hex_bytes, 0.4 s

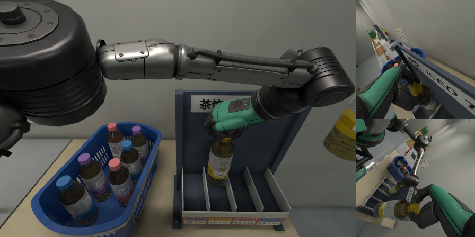R 321 24 211, 7 93 37, -98 0 18, 22, tips 15 30 124, 24 63 124, 7 70 125, -10 43 56, -22 42 51. L 120 265 307, 10 97 24, 94 -1 -35, 24, tips 15 -26 124, 23 -66 125, 6 -65 125, -10 -43 56, -22 -42 51. Base. Head 0 28. Camera 589, 0 58 81, 100 0 0

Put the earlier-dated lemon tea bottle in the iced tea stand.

7FE7F7802800800800EDC8008008008008008008008008008008008008008008007D57ED917800800800E6D7FE80D80D8037F480D800800800800800800800800800800800800800800
